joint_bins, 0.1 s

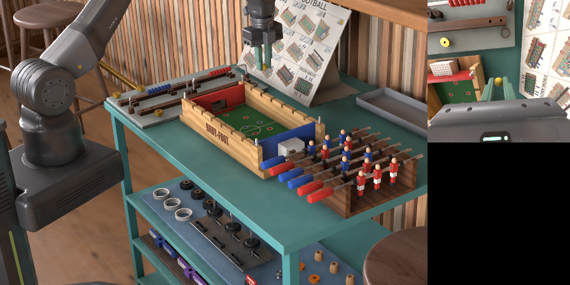R joints 8 61 48 0 70 -79, 723 -157 123, 1 0 -100, 94 -33 1, 19. Torso joints 423. Base. Camera -849 -1341 897, 66 59 -46, 64 -77 -7

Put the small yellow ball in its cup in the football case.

135 124 136 128 124 121 34 128 128 128 128
